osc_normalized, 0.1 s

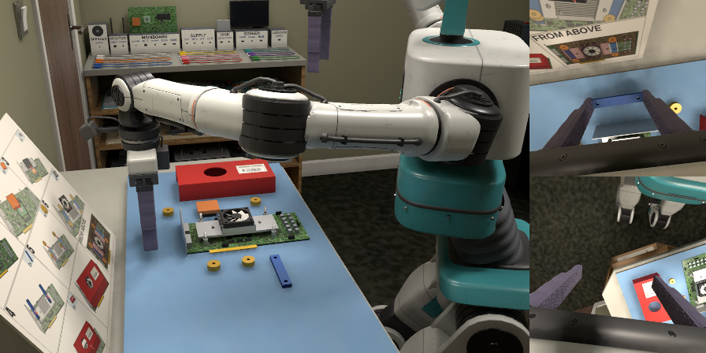R 339 -155 1126, 0 0 -100, 0 100 0, 128. L 564 288 896, 0 0 -100, 46 -89 0, 89. Base. Camera 137 1061 1393, 24 -88 -41, -97 -26 0

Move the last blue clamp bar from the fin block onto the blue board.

[0.000, 0.000, 0.000, 0.000, 0.000, 0.000, -1.00, 0.001, 0.000, -0.033, 0.000, 0.000, 0.000, -0.20, 0.000, 0.000, 0.000]
